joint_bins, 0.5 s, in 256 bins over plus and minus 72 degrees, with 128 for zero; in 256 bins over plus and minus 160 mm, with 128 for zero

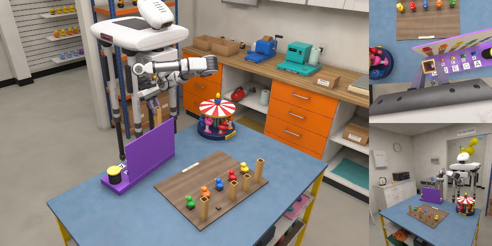R joints -11 117 66 133 -104 -107 -131, 466 -266 1136, 47 6 -88, 11 -99 0, 26. Torso joints 672. Base. Camera 1500 -1070 1846, -61 60 -52, 70 72 0

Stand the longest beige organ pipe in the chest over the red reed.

126 120 144 136 144 135 125 43 128 128 128 128
